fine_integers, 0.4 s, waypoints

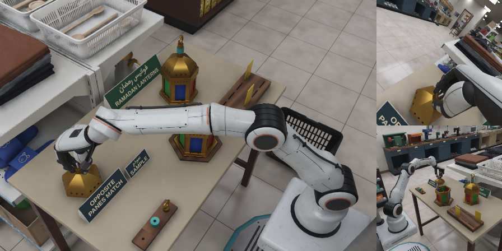R 777 375 87, 0 0 -100, 97 22 0, 15, tips 21 49 176, 33 86 178, 8 85 178, -14 57 88, -30 57 79. Base. Camera 155 743 1059, 34 -57 -75, -83 -56 5
77704,37484,8672,19568,24561,13,1458,2133,4933,17639,3330,8574,17773,840,8468,17802,-1372,5673,8783,-2981,5657,7880,0,0,0

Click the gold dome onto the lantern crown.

77301,36859,14520,19573,24563,14,24,2237,6575,17124,3189,7776,17553,840,7695,17428,-1457,5786,8136,-2968,5771,7464,-9,0,0
